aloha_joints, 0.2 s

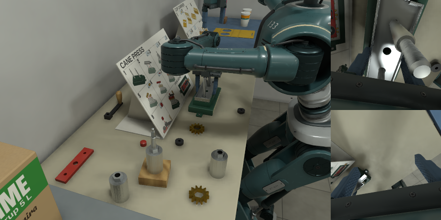R joints 114 73 -90 113 -74 108 -107, 371 -342 253, 0 0 -100, -50 -86 -1, 110. L joints 90 12 -98 112 87 -83 10, 323 -20 64, 0 1 -100, -100 0 0, 60. Torso joints 339. Base. Camera 157 903 570, 30 -78 -55, -94 -34 -2
[1.570, 0.211, -1.707, 1.958, 1.523, -1.454, 0.178, 0.54, 1.995, 1.276, -1.565, 1.972, -1.286, 1.892, -1.870, 1.00, 0.339, 0.000, 0.000, 0.000]

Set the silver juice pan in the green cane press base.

[1.569, 0.211, -1.707, 1.957, 1.523, -1.454, 0.177, 0.69, 1.995, 1.276, -1.565, 1.972, -1.286, 1.891, -1.870, 1.00, 0.339, 0.000, 0.000, 0.000]
